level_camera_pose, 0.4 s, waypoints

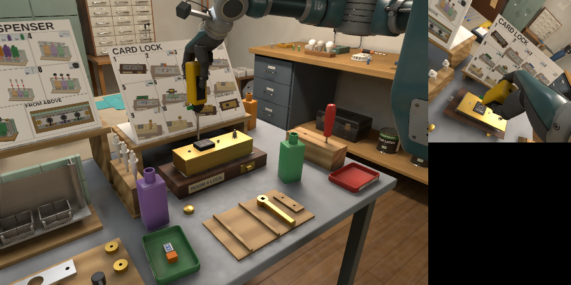R -48 192 767, -5 100 -4, -56 0 83, 36, tips 15 23 124, 24 74 125, 6 74 125, -10 43 56, -22 42 51. Camera 1288, -1 44 90, 100 1 0
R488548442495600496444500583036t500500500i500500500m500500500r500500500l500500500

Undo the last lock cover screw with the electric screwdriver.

R481552437495600497444500583021t502528491i499484497m500487496
